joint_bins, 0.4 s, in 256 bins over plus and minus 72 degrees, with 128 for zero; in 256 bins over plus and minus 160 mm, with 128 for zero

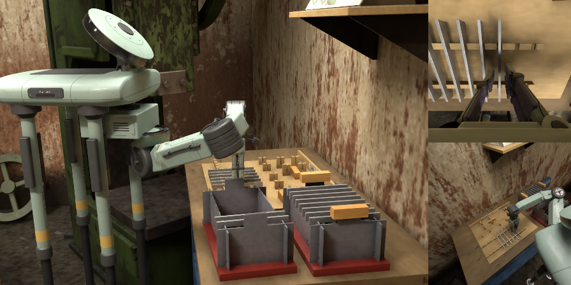R joints 37 109 -72 134 -64 90 81, 489 183 72, 0 0 -100, 32 -95 0, 21. Torso joints 611. Base. Camera 775 -1408 630, -22 94 -26, 98 22 -3

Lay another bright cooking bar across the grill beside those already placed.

128 128 128 128 128 128 128 45 128 128 128 128
